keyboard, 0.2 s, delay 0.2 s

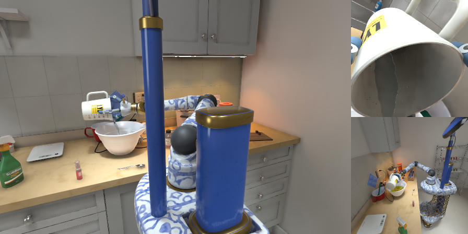R -398 225 1060, -100 1 1, 1 -4 100, 112, tips 0 -72 146, 51 30 147, -52 31 146. Base. Camera 497, 0 25 97, 100 1 0

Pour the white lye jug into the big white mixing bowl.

> d3 r1 w1 j2 x14
